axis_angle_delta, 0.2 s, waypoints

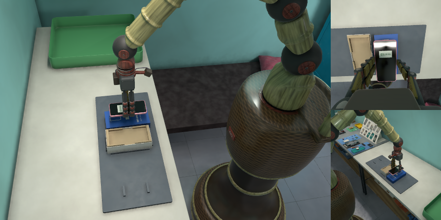R 613 -141 118, 0 0 -100, -3 -100 0, 70. Camera 710 718 1003, -20 -66 -72, -97 22 6

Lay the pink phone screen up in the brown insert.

position: 0.8 5.7 -0.1; rotation: 1.00 0.06 0.06 0.5; gripper: 6.4
